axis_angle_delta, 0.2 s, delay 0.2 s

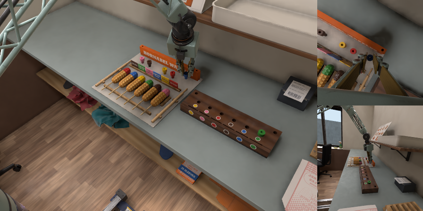R 1004 -45 859, 26 10 -96, 38 -93 0, 23. Camera 252 -576 1622, 48 47 -74, 65 -76 -7

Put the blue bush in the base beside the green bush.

position: -1.9 -7.1 2.9; rotation: 0.03 0.14 -0.99 4.1; gripper: 0.0
